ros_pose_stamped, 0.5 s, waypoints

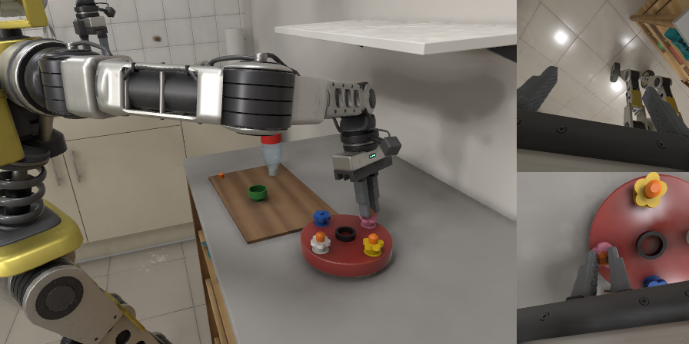R 421 -515 73, -3 -21 -98, -98 17 -1, 15. L 373 403 323, 0 0 -100, 0 -100 0, 110. Base. Camera -189 -830 450, 65 65 -40, 69 -73 -7
right_pose: {position: {x: 0.4211, y: -0.5154, z: 0.0731}, orientation: {x: 0.639, y: -0.762, z: 0.071, w: 0.078}}
right_gripper: {position: 0.0150}
left_pose: {position: {x: 0.3728, y: 0.4033, z: 0.3233}, orientation: {x: 1.000, y: 0.000, z: 0.001, w: 0.001}}
left_gripper: {position: 0.1100}
base: {forward: 0.0000, left: 0.0000, turn_left: 0.000}

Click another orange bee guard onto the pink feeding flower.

right_pose: {position: {x: 0.4210, y: -0.5157, z: 0.0608}, orientation: {x: 0.640, y: -0.762, z: 0.067, w: 0.079}}
right_gripper: {position: 0.0000}
left_pose: {position: {x: 0.3742, y: 0.4019, z: 0.3230}, orientation: {x: 1.000, y: 0.000, z: 0.000, w: 0.000}}
base: {forward: 0.0002, left: 0.0000, turn_left: 0.001}
